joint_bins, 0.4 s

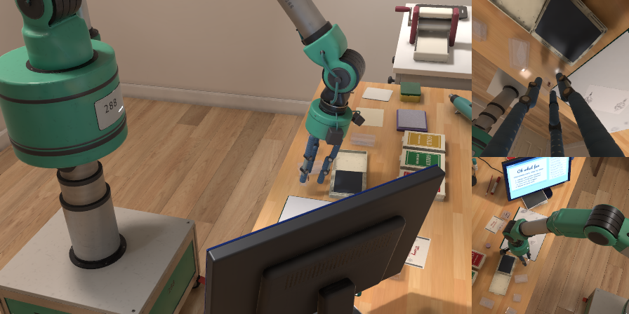R joints 5 37 36 69 0 51 90, 752 -69 54, -22 2 -98, 97 -9 -22, 37. Torso joints 158. Camera 957 -1205 826, -28 80 -53, 95 31 -4

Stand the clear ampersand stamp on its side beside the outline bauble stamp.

126 139 124 121 128 146 127 67 128
